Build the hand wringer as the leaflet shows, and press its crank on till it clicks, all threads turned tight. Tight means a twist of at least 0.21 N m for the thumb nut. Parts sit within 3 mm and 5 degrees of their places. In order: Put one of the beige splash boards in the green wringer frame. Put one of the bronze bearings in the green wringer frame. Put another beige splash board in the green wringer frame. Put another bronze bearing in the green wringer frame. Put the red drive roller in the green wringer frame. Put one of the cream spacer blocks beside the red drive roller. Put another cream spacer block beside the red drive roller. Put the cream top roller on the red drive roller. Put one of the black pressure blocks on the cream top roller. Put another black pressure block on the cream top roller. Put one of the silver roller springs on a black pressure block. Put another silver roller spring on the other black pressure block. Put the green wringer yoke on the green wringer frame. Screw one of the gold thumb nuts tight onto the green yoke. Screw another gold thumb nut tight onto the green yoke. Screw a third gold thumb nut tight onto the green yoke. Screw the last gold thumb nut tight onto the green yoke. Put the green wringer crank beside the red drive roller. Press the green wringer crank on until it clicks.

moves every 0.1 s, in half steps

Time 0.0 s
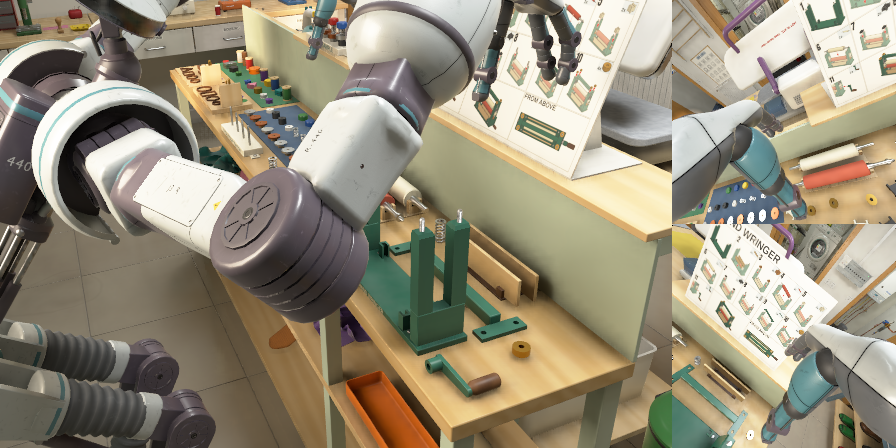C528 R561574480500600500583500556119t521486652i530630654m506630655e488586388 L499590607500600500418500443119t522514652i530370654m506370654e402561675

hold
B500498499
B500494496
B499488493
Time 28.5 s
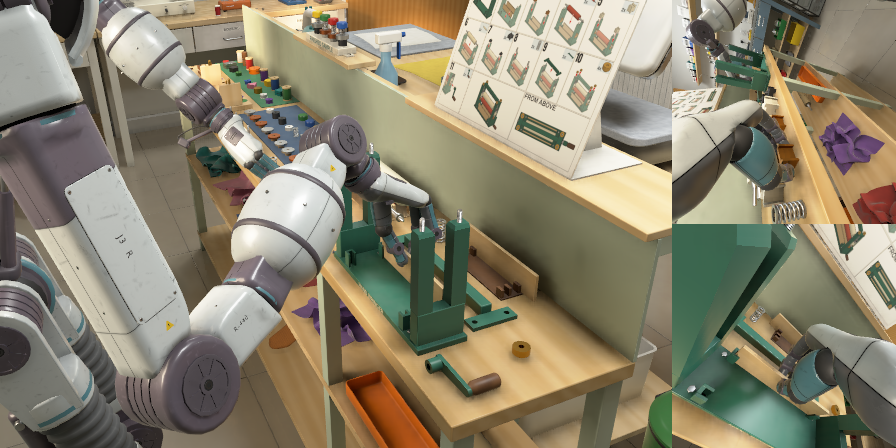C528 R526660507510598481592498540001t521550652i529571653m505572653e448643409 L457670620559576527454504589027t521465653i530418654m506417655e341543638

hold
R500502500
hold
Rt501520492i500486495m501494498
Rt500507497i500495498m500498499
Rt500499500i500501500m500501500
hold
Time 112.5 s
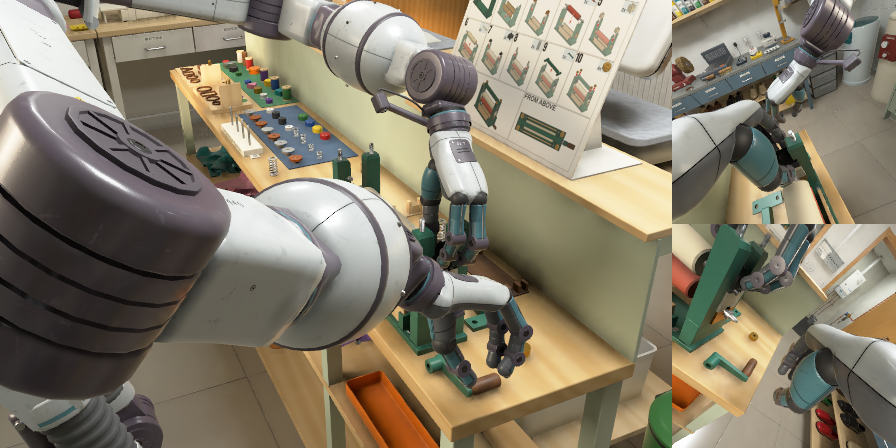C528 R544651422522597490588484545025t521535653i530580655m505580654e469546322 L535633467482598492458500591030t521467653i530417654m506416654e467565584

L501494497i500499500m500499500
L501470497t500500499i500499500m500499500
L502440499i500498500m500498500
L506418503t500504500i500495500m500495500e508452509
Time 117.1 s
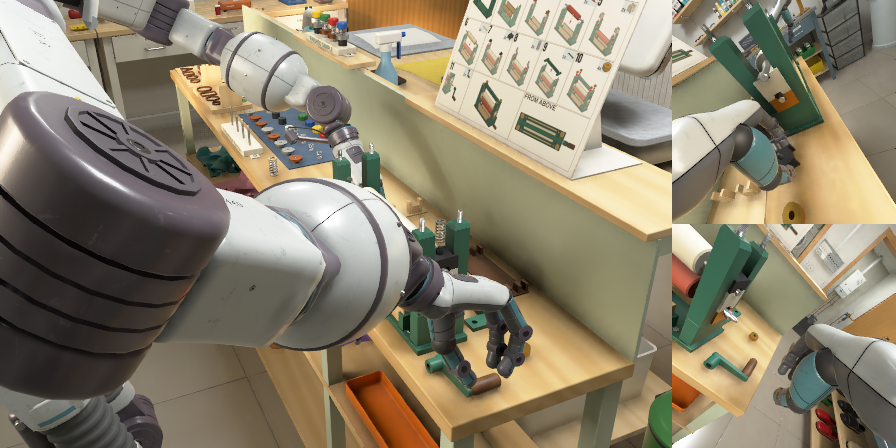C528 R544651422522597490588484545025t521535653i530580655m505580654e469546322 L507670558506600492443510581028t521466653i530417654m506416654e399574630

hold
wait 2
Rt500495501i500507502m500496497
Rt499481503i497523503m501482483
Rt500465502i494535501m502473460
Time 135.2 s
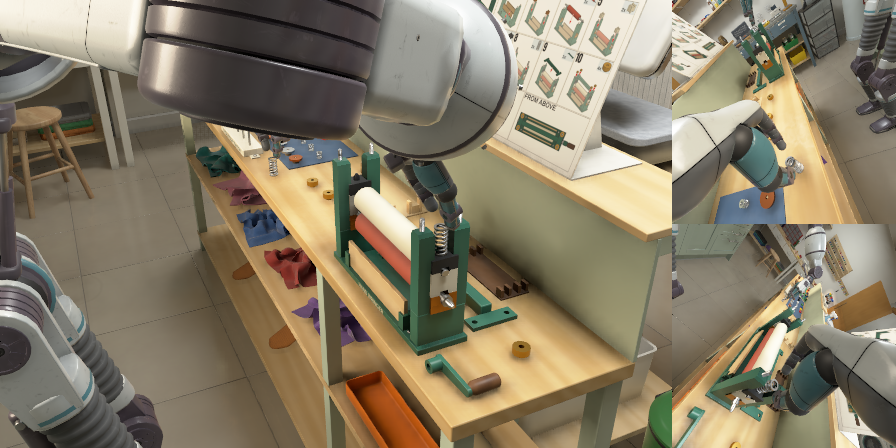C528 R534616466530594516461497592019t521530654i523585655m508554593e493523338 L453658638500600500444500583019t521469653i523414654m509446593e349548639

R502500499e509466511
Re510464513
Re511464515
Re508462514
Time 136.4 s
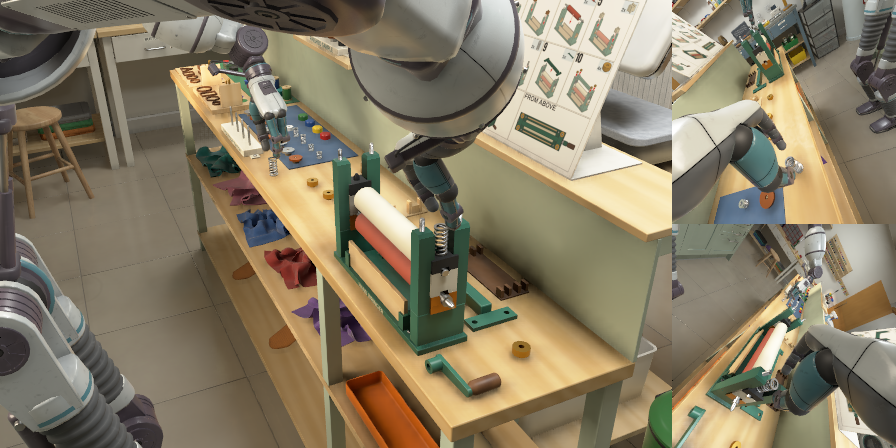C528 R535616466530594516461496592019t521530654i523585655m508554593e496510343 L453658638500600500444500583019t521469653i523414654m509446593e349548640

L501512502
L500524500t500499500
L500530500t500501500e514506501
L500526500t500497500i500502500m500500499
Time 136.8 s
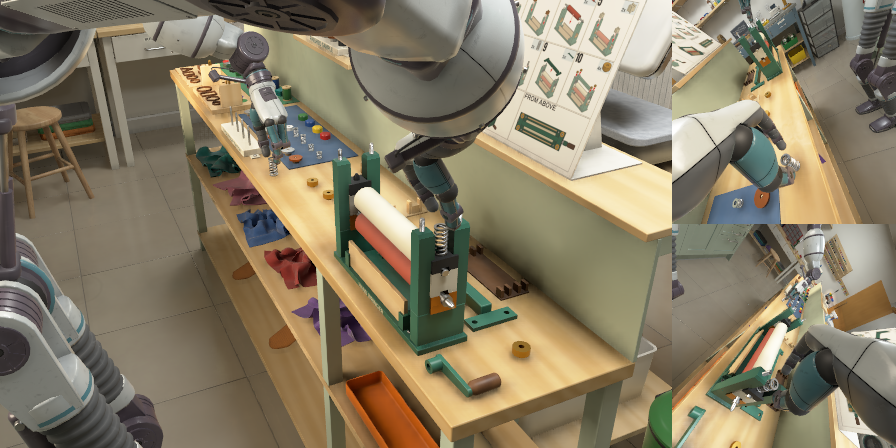C528 R535616466530594516461496592019t521530654i523585655m508554593e496510343 L453662638500600500444500583019t521469653i523414654m509446593e350550640

L503522501t500499500i500500501m499500500
L499522498t500496500i500503500m499500500
Lt500496500i500504500m500500501
Li501506500
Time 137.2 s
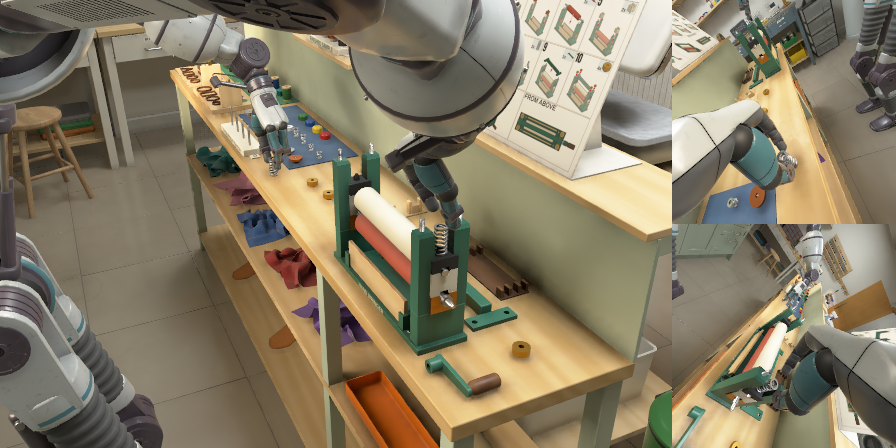C528 R535616466530594516461496592019t521530654i523585655m508554593e496510343 L454665638500600500444500583013t522465653i523417655m508446593e352551640

L500500500t500497500
Lt500497500i501505500
Lt500497500i500504500
Lt500501500i500501500m500500499
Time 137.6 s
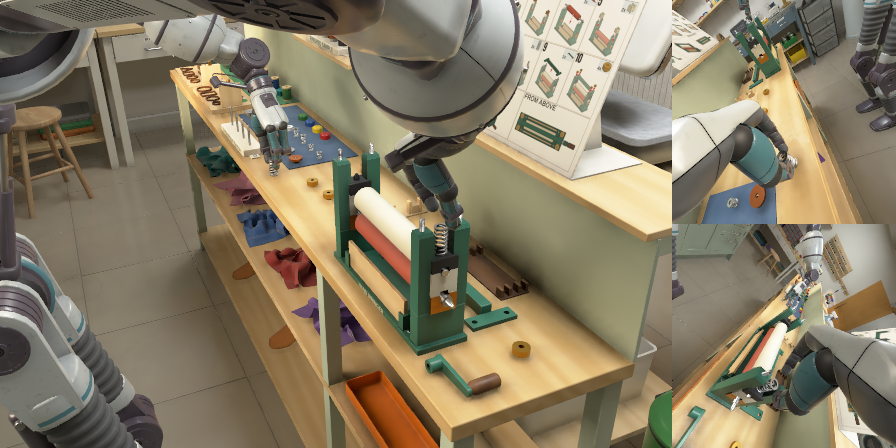C528 R535616466530594516461496592019t521530654i523585655m508554593e496510343 L454665638500600500444500583008t522462653i524422655m509446593e352551640

Lt500497499i500504499m500500498
Lt500492498i501509497m500501496
Lt501489498i502511497m500501496
Lm500500496
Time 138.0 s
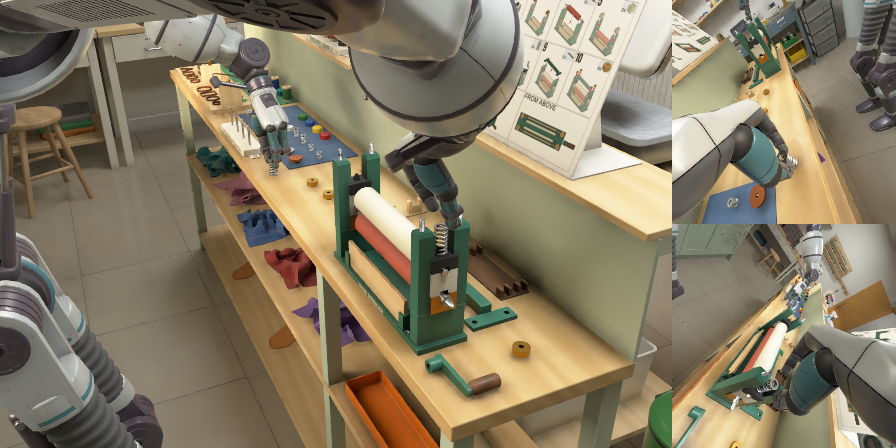C528 R535616466530594516461496592019t521530654i523585655m508554593e496510343 L454665638500600500444500583004t522461653i524425654m509446589e352551640

Lt501491498m500500496
Lm500500496
Lm500500496
Lm500500496
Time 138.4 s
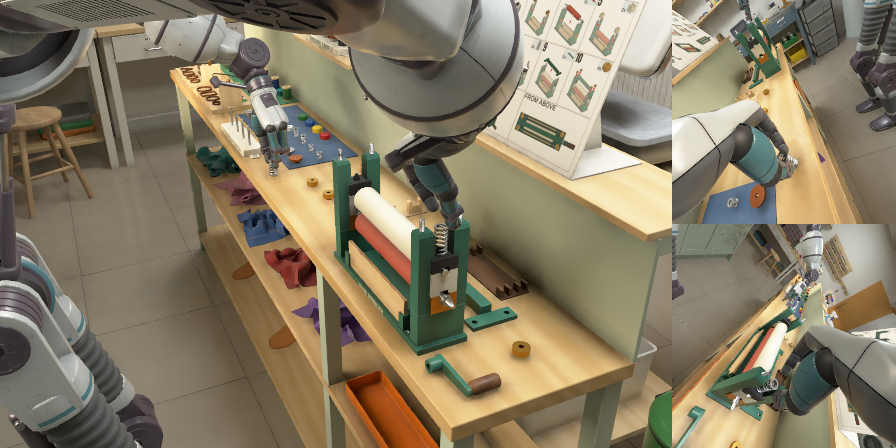C528 R535616466530594516461496592019t521530654i523585655m508554593e496510343 L454665638500600500444500583004t522460653i525425654m509446584e352551640

L501484497
L503456494m500500496
L515436470500502500500
L533436430500504500500
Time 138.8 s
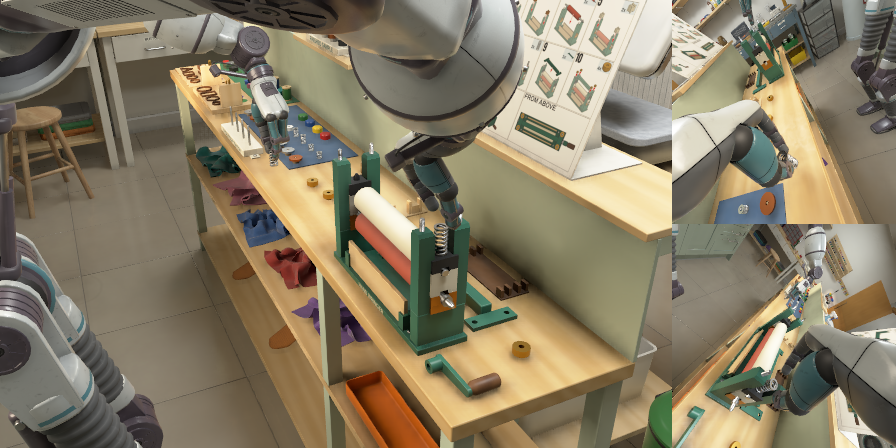C528 R535616466530594516461496592019t521530654i523585655m508554593e496510343 L456656634500600500445500583004t522460653i525425654m509446580e350548640

L548442400500506500500m500498498
L555442389500506500500
L557442388498506501500e535496505
L556444386498506501500
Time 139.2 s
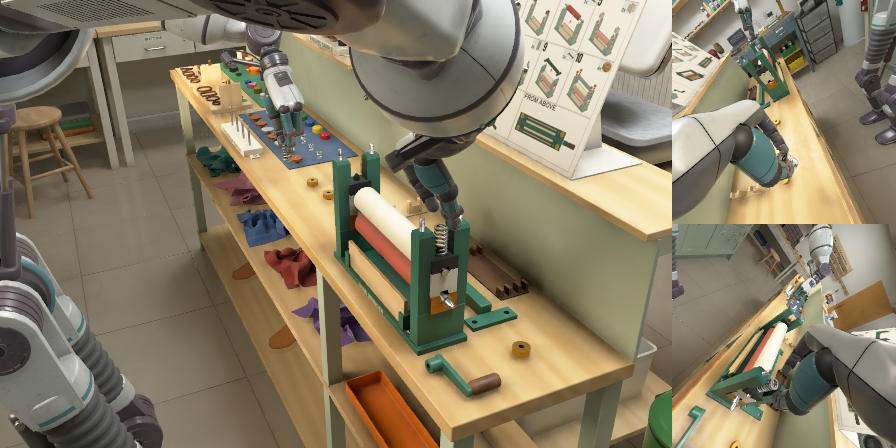C528 R535616466530594516461496592019t521530654i523585655m508554593e496510343 L467645612500600501448499586005t522460653i525425654m509444578e354547640

L555444389498506501500
L552446386498506501500
L554444387500506500500
L556442386500506500500e570504501
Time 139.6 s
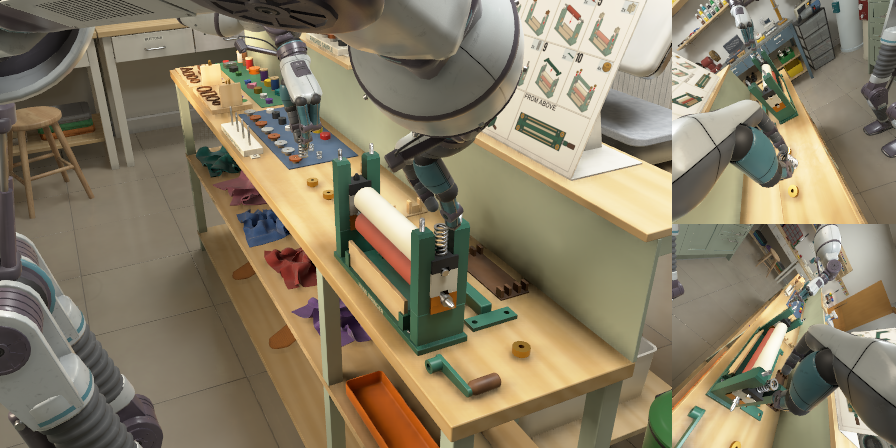C528 R535616466530594516461497592019t521530654i523585655m508554593e496510343 L478633589500600501452499588005t522460653i525425654m509444578e364549641

L555444389500506500500e579502500
L555444389498506501500e584502497
L554446387498506501500e590506491
L556442386499506498500e594502487
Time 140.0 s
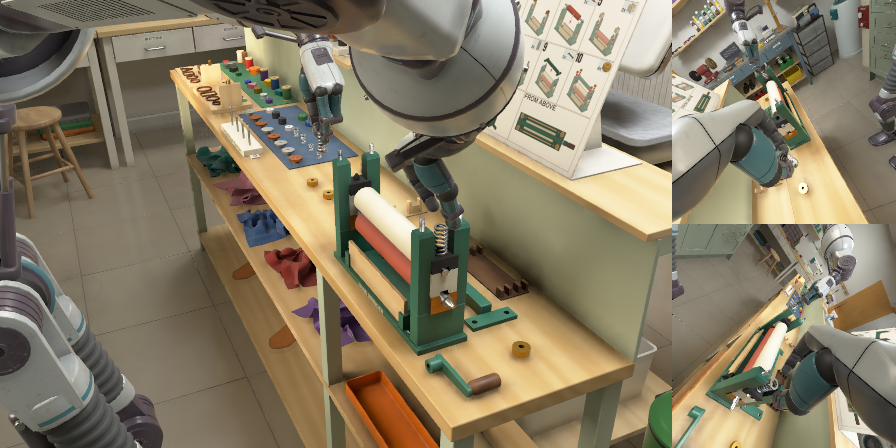C528 R535616466530594516461497592019t521530654i523585655m508554593e496510343 L490622566499600501456499590005t522460653i525425654m509444578e382549640

L554444387500506500500e599500483
L553446388500506500500e605498478
L553458392499506498500t502491498i500508498e602500473
L547486403497506499500e594508470
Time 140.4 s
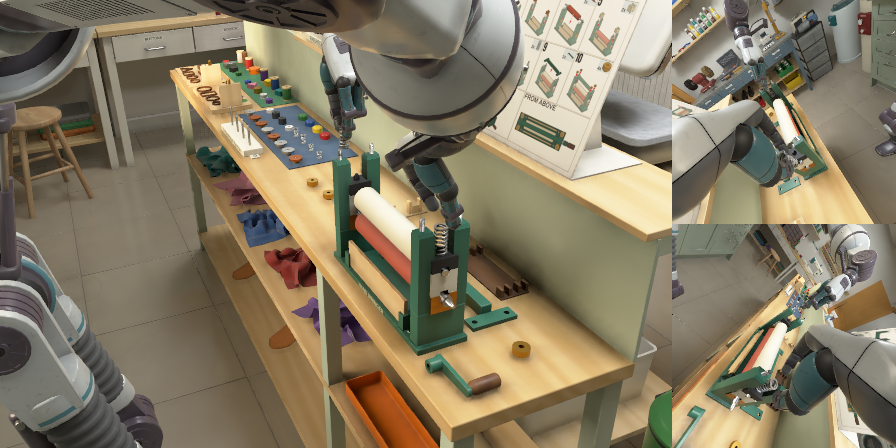C528 R535616466530594516461497592019t521530654i523585655m508554593e496510343 L501612544499600501460498591005t522460653i524425655m509444578e403549636

L535516429
L515536463500502500500
L504534491t501495498i501507498
L498520501t501496499i501505499
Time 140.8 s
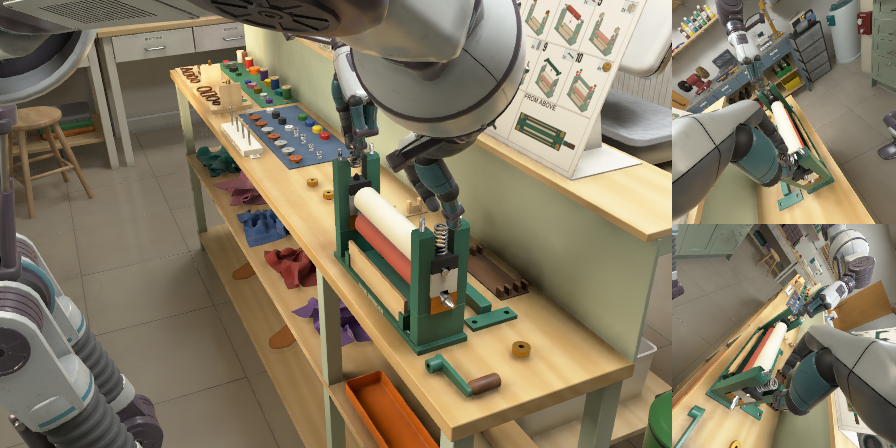C528 R535616466530594516461496592019t521530654i523585655m508554593e496510343 L505618536498600501461498592006t522460653i524424655m509444578e413553632

Lt501497499i501504499m500500501
Lt501495499i501506498
Lt501493498i501508497
hold
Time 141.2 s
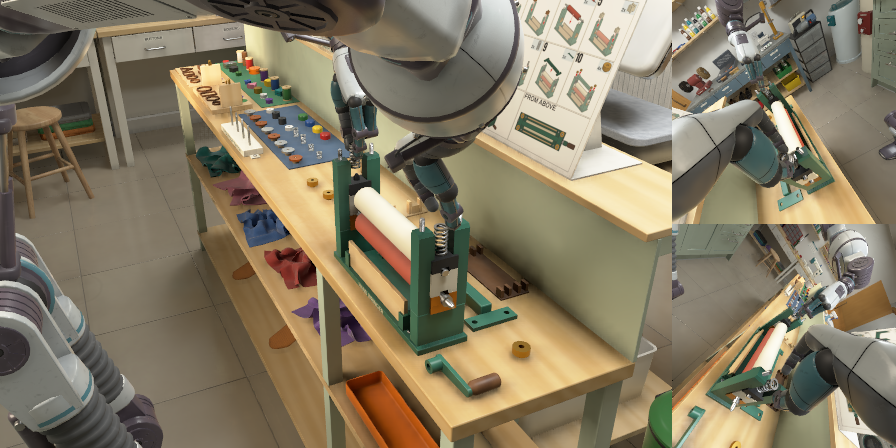C528 R535616466530594516461496592019t521530654i523585655m508554593e496510343 L505618536499600501461499592006t523461653i524425654m509444579e413553632

L500502500499500498500t501491498i501508498
L501508502497500495500m500500499
L500516500496500493500i501509498
L500522500497500495500
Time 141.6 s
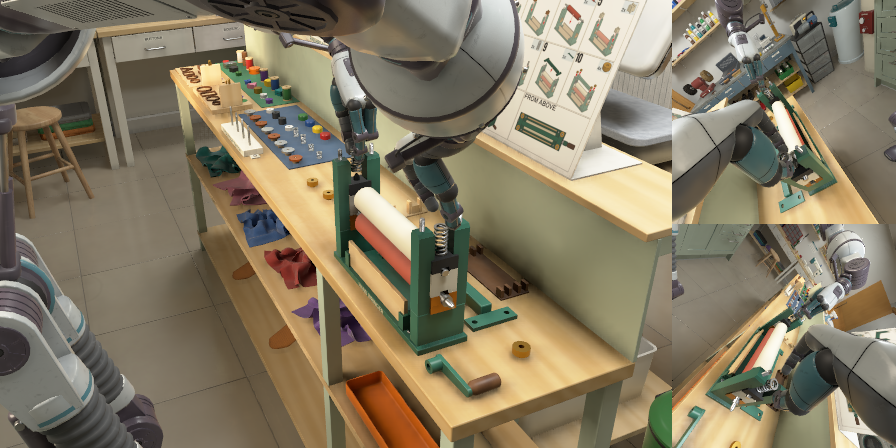C528 R535616466530594516461496592019t521530654i523585655m508554593e496510343 L505620536502600500461501592005t523460653i524424655m509444579e411554633

L500522500
L501522502
L500520500t500493498i501507498
Lt500494498i501506498
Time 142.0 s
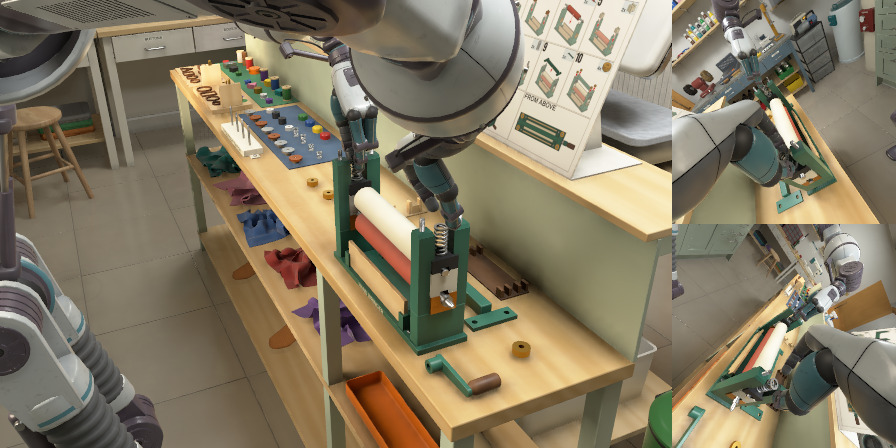C528 R535616466530594516461496592019t521530654i523585655m508554593e496510343 L505625536503600499461502592005t522460653i524425655m509444578e410557632

Lt500495499i501505499m500500501
L500500500
Lt500491498i501509498
Lt500492498
Rt500496501i500507502m500500505 Lt500491498
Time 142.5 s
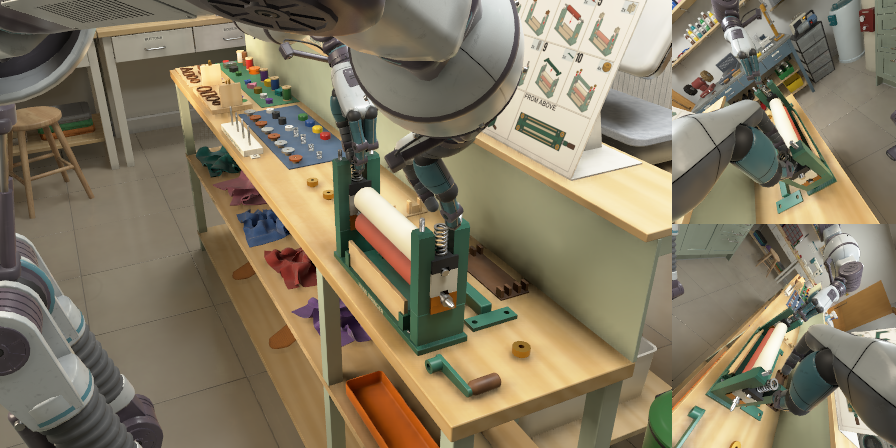C528 R535616466530594516461496592019t521530654i523585655m508554593e496510343 L505625536503600499461502592005t522460653i524425655m509444579e410557632

Rt499482502i500522503m499502523 Lt501491498
Rt500467501i507534501m498527550
Rt500463498i510534498m500567554
Rt501473496i509523496m500564535
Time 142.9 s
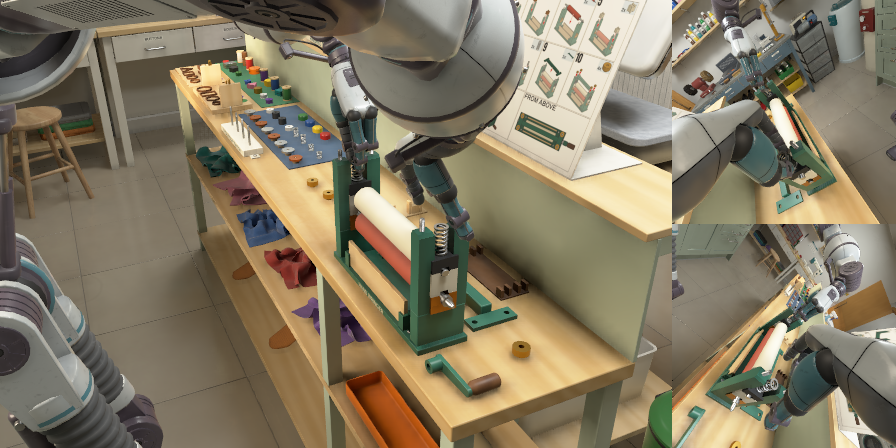C528 R535616466530594516461496592095t521495654i530623656m507597652e496510343 L505625536503600499461502592005t522460653i524425655m509444579e410557632

Ri505512497m503548510
Rm502521500
hold
Rt500501500i500495501m500498499 Lt501493498i501507498
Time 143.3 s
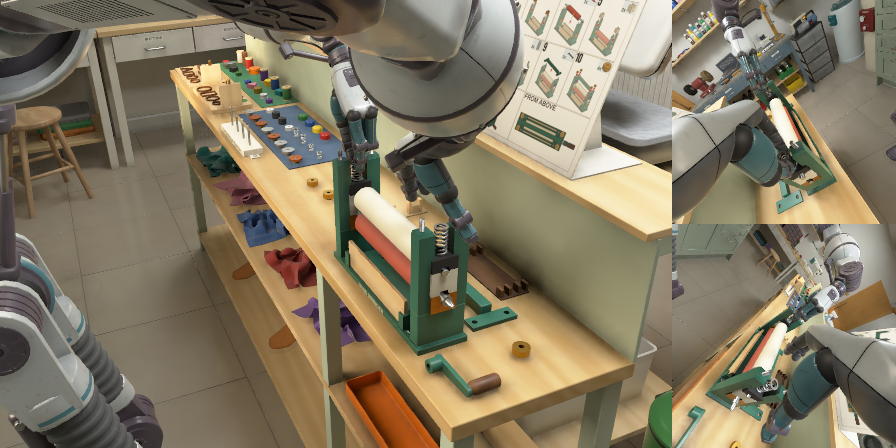C528 R535616466530594516461496592119t522487652i533630654m509630655e496510343 L505625536503600499461502592005t522460653i524425655m509444579e410557632

R501498502498506501500t500505501i500492501m500492499 Lt500498499i500502499
R502494503498512504500t500508501i500489501m500489500 Lt500501500i500499500
R501488509499520505500t500510501i501490500m500489500
R503488512498526508500t499511500i501490500m500489500 L500496500t500501500i500499500
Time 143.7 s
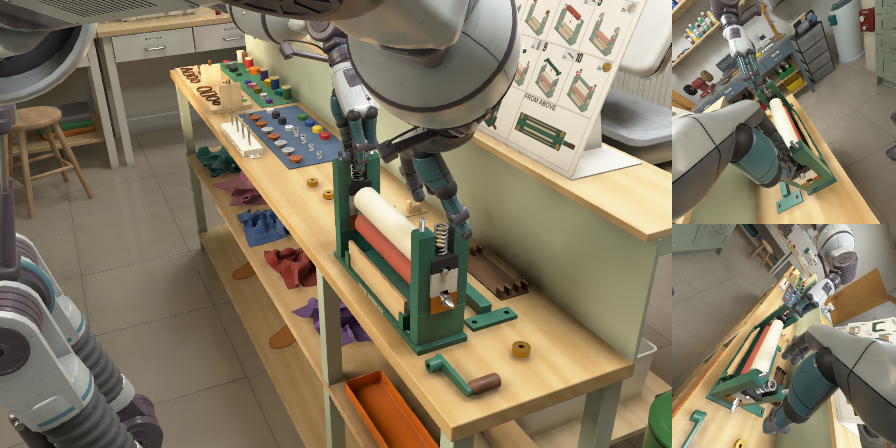C528 R535615467529595512471497596099t522497653i534616655m509616654e496508344 L505625536503600499461502592008t521462653i524423655m509444579e410557632

R504488519497530511500t499511500i500490500m500489500 L500470500t500501500i500499500
R505490525497532511500t500511500i500490500m500489500e517484525 L498438508t500503500i499497500e495466507
R506492534497532511500t500511500i500489500m500489500e523486531 L489416532t500506500i499493500m500501503e473452518
R507494540497532511500t500511500i500489500m500489500e528496537 L476414558t500507500i499493500m500501504
